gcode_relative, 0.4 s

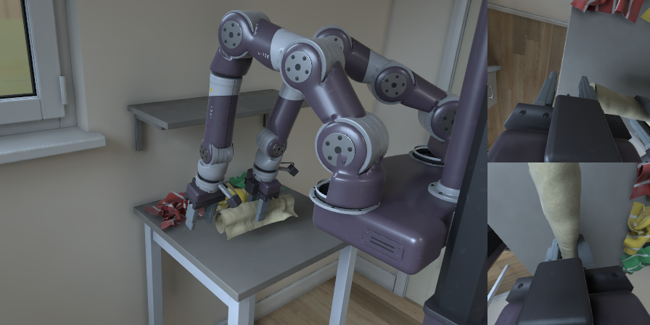R 410 79 872, 20 -2 -98, 98 -9 20, 33. L 448 247 883, 30 0 -95, -1 -100 0, 45. Base. Camera -332 803 1407, 70 -63 -35, -66 -75 5

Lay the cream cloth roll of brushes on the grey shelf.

T1 G91 G1 X8.7 Y-23.4 Z32.9 A-0.5 B-6.6 C1.0 S25.7
